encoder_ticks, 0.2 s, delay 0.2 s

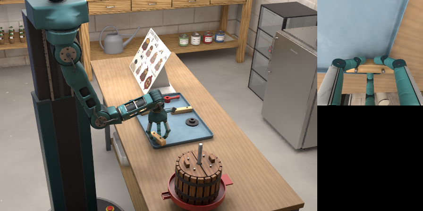R joints -82 12 94 29 -90 113, 106 400 36, 16 1 -99, 87 -47 13, 29, tips 0 -21 150, 17 10 150, -24 14 152. Torso joints 702. Base. Camera 1453 -347 1143, -75 41 -52, 47 88 2
1115,2189,3122,2374,1019,3332,29,0,-21,150,17,10,150,-24,14,152,702,0,0,2048

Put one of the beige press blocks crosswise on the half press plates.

1123,2207,3226,2379,917,3393,14,0,-17,148,10,6,147,-9,5,146,702,0,0,2048
